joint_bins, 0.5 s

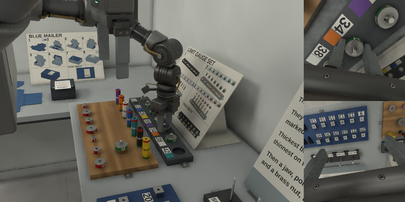R joints 133 27 -89 143 -68 39 -146, 311 -155 386, 0 0 -100, 0 100 0, 110. L joints 83 13 -115 66 -64 4 81, 594 167 19, 0 0 -100, 91 42 0, 33. Torso joints 844. Base. Camera 172 -652 540, 37 83 -41, 92 -40 3

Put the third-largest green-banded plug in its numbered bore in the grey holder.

128 128 128 128 128 128 128 255 128 128 128 127 128 128 127 107 128 128 128 128
